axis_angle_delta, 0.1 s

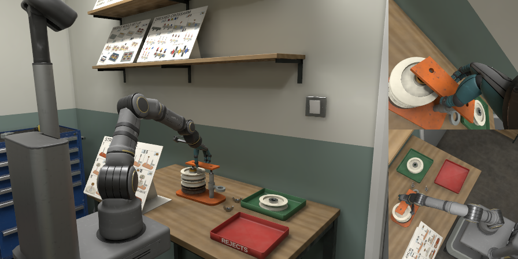R 594 142 162, 1 0 -100, 100 -1 1, 47, tips 12 10 105, 17 69 106, 3 69 105. Base. Camera -411 -765 574, 71 68 -18, 68 -73 -2

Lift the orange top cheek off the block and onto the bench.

position: -0.4 -0.4 2.2; rotation: 0.23 -0.16 -0.96 1.8; gripper: 3.2; thumb: 0.1 2.0 -0.3; index: 0.0 -1.2 -0.1; middle: 0.0 -0.7 -0.1
base: 0.0 0.0 0.0
